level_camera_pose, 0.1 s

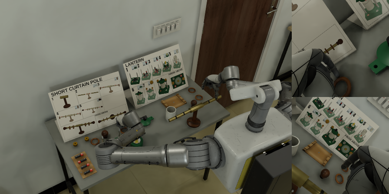R 389 1254 1384, 1 100 0, -59 1 81, 60, tips 10 0 134, 16 105 136, 7 47 80, -11 44 71. L -105 1433 1244, -1 100 0, 54 0 -84, 31, tips 14 -18 124, 17 -83 125, 7 -47 81, -11 -43 72. Base. Camera 1441, 1 68 73, 100 -1 0
R597814596501600500441501581060t500500500i500500500m500500500r500500500 L474858561499600500554500416031t500500500i500500500m500500500r500500500 B500500500

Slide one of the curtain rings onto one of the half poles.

R596816605501600500436501577046t502511497i500490500r500500499 L474859561499600500554500416029t500498499i500504499m500500499
